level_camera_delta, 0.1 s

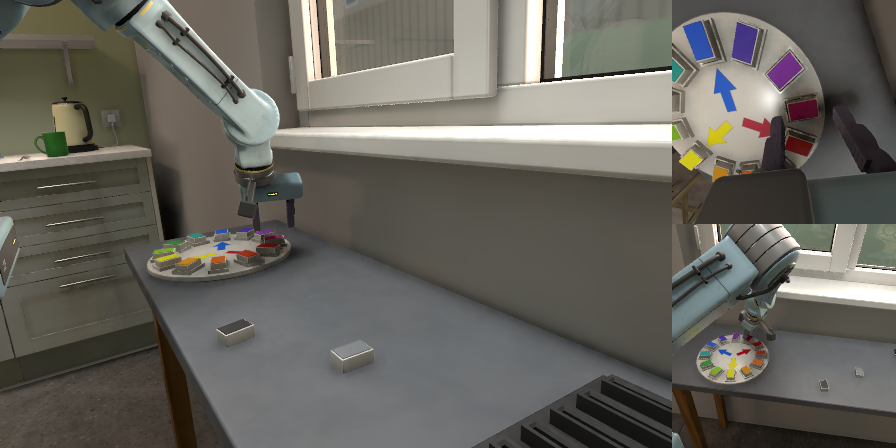R -149 188 802, -7 94 33, 98 0 21, 49. Camera 245, -2 24 97, 100 7 0

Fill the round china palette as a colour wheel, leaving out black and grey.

R490469491
